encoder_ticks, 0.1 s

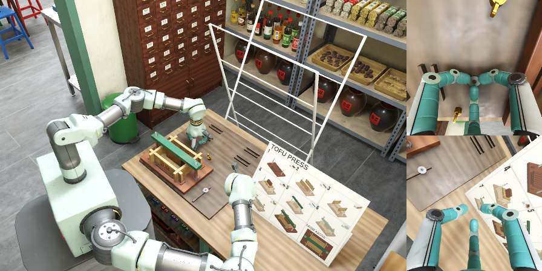R joints 83 49 -76 111 -129 80 -93, 572 -166 164, 45 34 -83, 67 -74 5, 29, tips 0 -22 146, 19 11 147, -19 11 147. L joints 86 34 -101 66 -115 91 -130, 608 283 11, 0 0 -100, -70 -71 0, 18, tips 0 17 132, 14 -8 133, -15 -9 132. Torso joints 351. Base. Camera 17 -775 1243, 37 62 -69, 86 -51 1
2987,2603,1181,3306,582,2960,989,29,0,-22,146,19,11,147,-19,11,147,3023,2440,900,2797,742,3082,569,18,0,17,132,14,-8,133,-15,-9,132,351,0,0,2048

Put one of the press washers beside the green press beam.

2987,2603,1181,3306,582,2960,989,29,0,-22,146,20,11,146,-19,10,146,3022,2440,900,2796,742,3082,569,2,0,14,132,12,-7,132,-13,-8,132,351,0,0,2048
